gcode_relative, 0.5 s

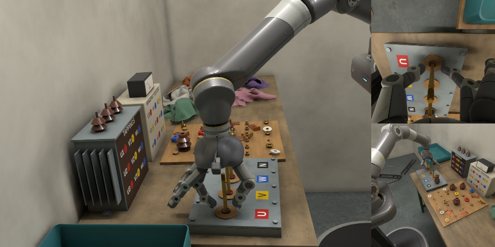R 593 458 69, -2 -3 -100, 100 -8 -2, 37, tips 0 -31 176, 30 121 160, 0 29 178, -30 120 161. Camera 546 1253 573, 14 -93 -35, -99 -11 -10

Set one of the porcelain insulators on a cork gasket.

G91 G1 X-0.2 Y-60.2 Z86.1
M100 (ring) 0.0 2.3 -1.6
